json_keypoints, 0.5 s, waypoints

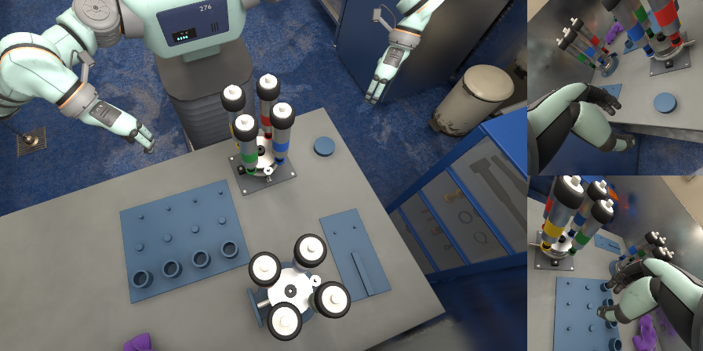R 501 -202 1082, 0 0 -100, 71 70 0, 30, tips 13 18 105, 20 60 105, 6 61 105. L 502 358 1002, 0 0 -100, -71 71 0, 43, tips 13 -11 104, 20 -67 105, 5 -67 105. Base. Camera 878 -62 1578, -40 13 -91, 35 94 -2
{"right": {"points": [500.7, -201.9, 1201.6, 483.1, -219.4, 1081.6, 518.4, -184.4, 1081.6], "thumb": [12.6, 18.3, 104.8], "index": [20.4, 60.1, 105.4], "middle": [5.7, 60.9, 105.4]}, "left": {"points": [501.9, 357.9, 1122.5, 479.7, 380.0, 1002.4, 524.4, 335.1, 1002.6], "thumb": [13.0, -11.2, 104.1], "index": [20.4, -67.4, 105.2], "middle": [5.3, -67.2, 105.2]}, "base": [0.0, 0.0, 0.000]}

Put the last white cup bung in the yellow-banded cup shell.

{"done": true}
